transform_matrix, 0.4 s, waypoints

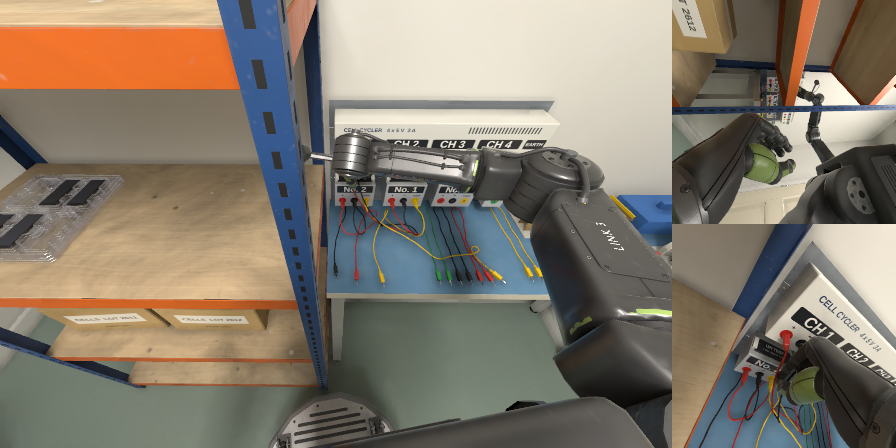R 597 -134 184, 16 -8 -98, 91 -36 18, 0, tips 15 42 123, 17 52 123, 8 38 61, -10 40 61, -21 40 55. L 68 213 48, -6 -74 66, -97 22 15, 10, tips 15 -34 125, 21 -59 126, 4 -59 126, -13 -60 122, -28 -62 109. Base. Head -9 49. Camera 90 -10 610, 66 -10 -75, -15 -99 0
right matrix: 0.372 0.915 0.160 0.597 0.928 -0.364 -0.076 -0.134 -0.012 0.176 -0.984 0.184; gripper: 0.000; thumb: 0.015 0.042 0.123; index: 0.017 0.052 0.123; middle: 0.008 0.038 0.061; ring: -0.010 0.040 0.061; little: -0.021 0.040 0.055
left matrix: 0.254 -0.965 -0.064 0.068 0.632 0.215 -0.745 0.213 0.732 0.149 0.664 0.048; gripper: 0.010; thumb: 0.015 -0.034 0.125; index: 0.021 -0.059 0.126; middle: 0.004 -0.059 0.126; ring: -0.013 -0.060 0.122; little: -0.028 -0.062 0.109
base: 0.000 0.000 0.000
head: -0.149 0.848

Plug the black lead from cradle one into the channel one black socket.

right matrix: 0.370 0.919 0.137 0.608 0.929 -0.364 -0.069 -0.141 -0.014 0.153 -0.988 0.187; thumb: 0.015 0.037 0.125; index: 0.016 0.056 0.126; middle: 0.006 0.044 0.074; ring: -0.010 0.040 0.065; little: -0.021 0.039 0.058
left matrix: 0.257 -0.964 -0.061 0.069 0.631 0.216 -0.745 0.213 0.732 0.153 0.664 0.047; little: -0.028 -0.061 0.109
